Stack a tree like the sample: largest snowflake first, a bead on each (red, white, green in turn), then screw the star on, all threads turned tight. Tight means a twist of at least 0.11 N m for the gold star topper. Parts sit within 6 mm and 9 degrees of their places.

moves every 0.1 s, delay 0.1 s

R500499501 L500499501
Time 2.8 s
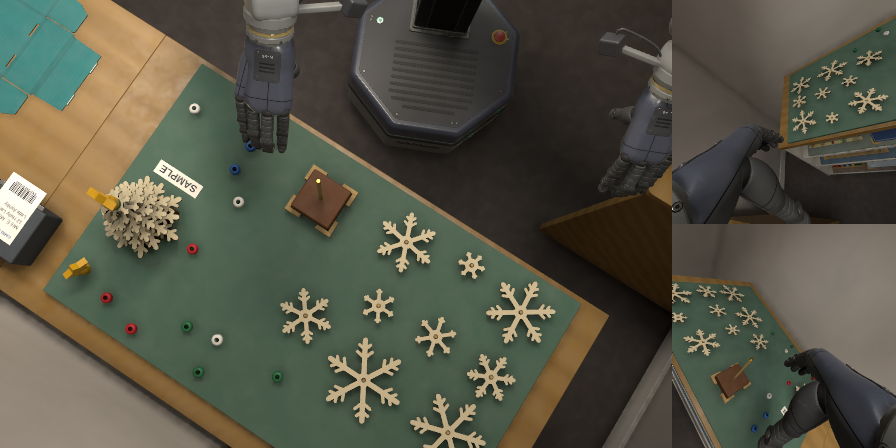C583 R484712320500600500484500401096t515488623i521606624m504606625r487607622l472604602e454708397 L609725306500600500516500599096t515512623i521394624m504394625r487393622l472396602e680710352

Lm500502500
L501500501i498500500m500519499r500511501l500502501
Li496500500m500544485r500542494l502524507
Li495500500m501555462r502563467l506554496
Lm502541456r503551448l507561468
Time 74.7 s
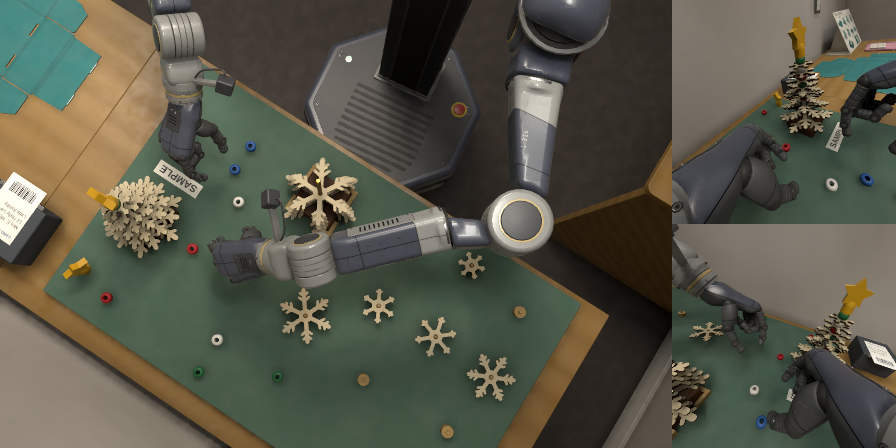C583 R447763311533591473445495417030t515516625i515577625m506543574r490540566l479539560e419716422 L455768278481590539593504536020t515477625i515429626m506456574r490459566l479461559e569716277

L468514496499488500500
L475510498499490500500
L481507499499493501500
L488506499500496501500e485500507
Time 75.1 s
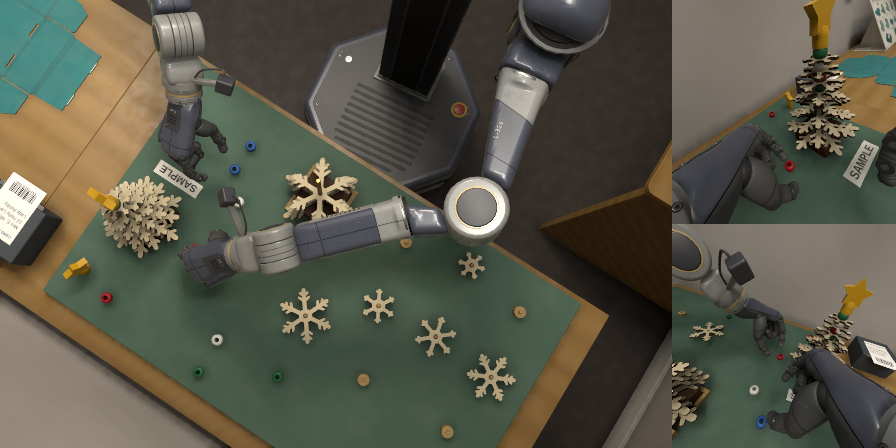C583 R447763311533591473445495417030t515516625i515577625m506543574r490540566l479539560e419716422 L441774277476591535586504550020t515477625i515429626m506456574r490459566l479461559e555717281

L493503499500497500500e490499506
L497501500
hold
hold
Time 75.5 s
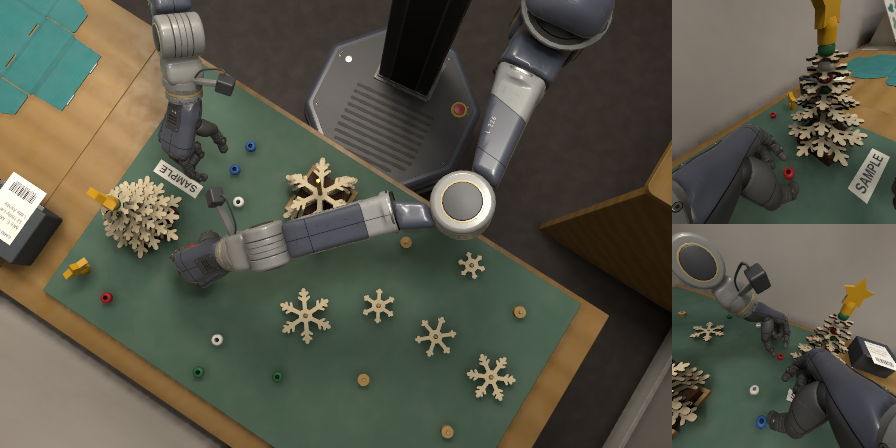C583 R447763311533591473445495417030t515516625i515577625m506543574r490540566l479539560e419715422 L437775276474591534584504554020t515477625i515429626m506456574r490459566l479461559e550717284

hold
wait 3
L502498501
hold
hold
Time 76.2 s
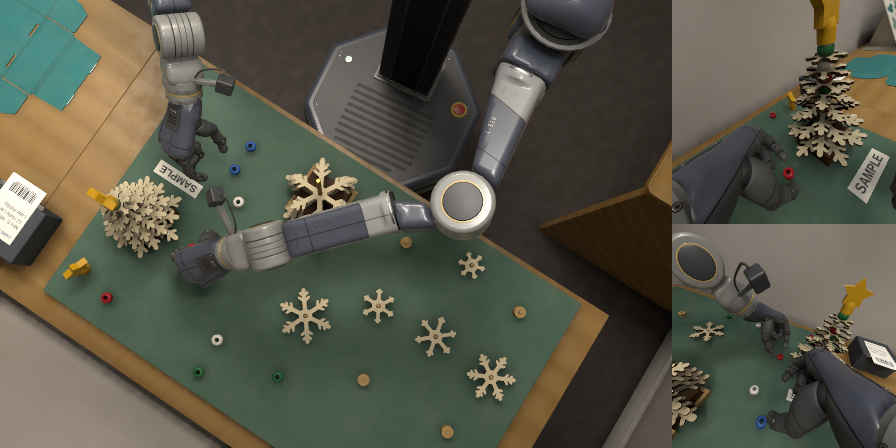C583 R447763311533591473445495417030t515516625i515577625m506543574r490540566l479539560e419715422 L437775276474591534584504554020t515477625i515429626m506456574r490459566l479461559e550717284

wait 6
L499504499
L496510497
L495515496
L495516496
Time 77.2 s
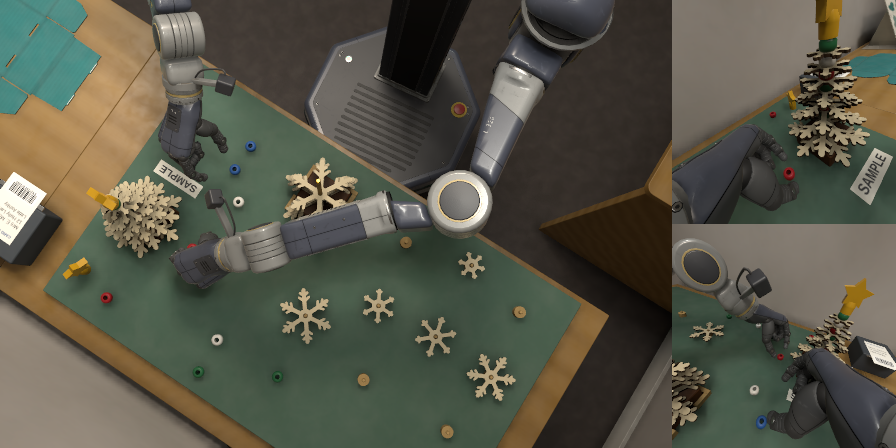C583 R447763311533591473445495417030t515516625i515577625m506543574r490540566l479539560e419715422 L436777275474591534584504553020t515477625i515429626m506456574r490459566l479461559e548719285

L497515498
L500512499
L502508500
L502504501
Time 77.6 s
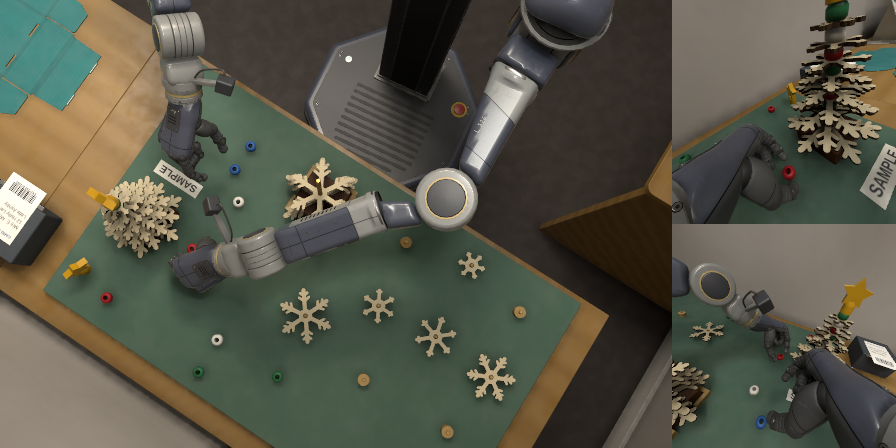C583 R447763311533591473445495417030t515516625i515577625m506543574r490540566l479539560e419715422 L434784274475591534584504553020t515477625i515429626m506456574r490459566l479461559e545724287

hold
hold
hold
Lt499495500i500506500
hold
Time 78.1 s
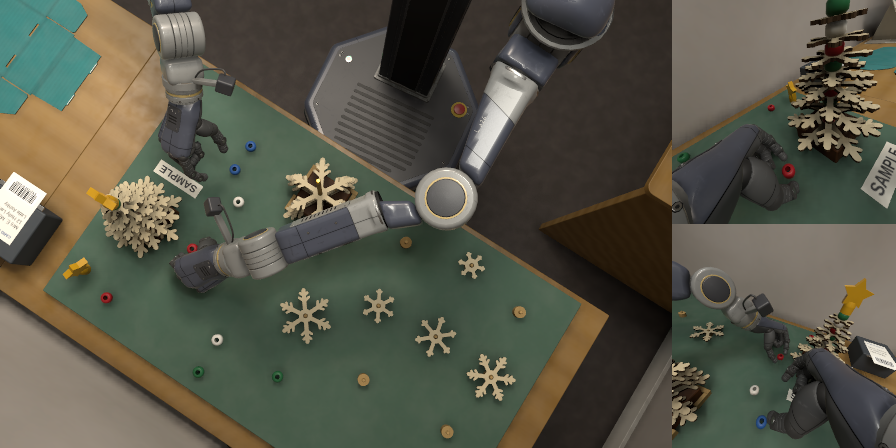C583 R448763311533591473445495417030t515516625i515577625m506543574r490540566l479539560e419715422 L435785274474591534584504554019t516477625i515429626m506456574r490459566l479461559e545725287

L502501501t499494500i500506500
Lt499494500i500507500
Lt499494500i500507500
Lt499494499i501507499
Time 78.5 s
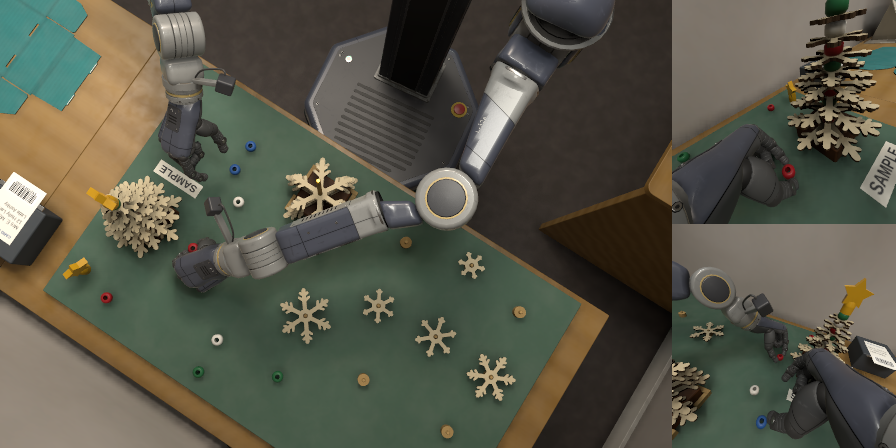C583 R448763311533591473445495417030t515516625i515577625m506543574r490540566l479539560e419715422 L435785274474591534584504553011t516472625i515437626m506456574r490459566l479461559e546725287

Lt499497499i501503499
Lt499493498i501506498m500500498r500500498l500500499
Lm500500497r500500497l500500498
Li500505499m500500497l501500497
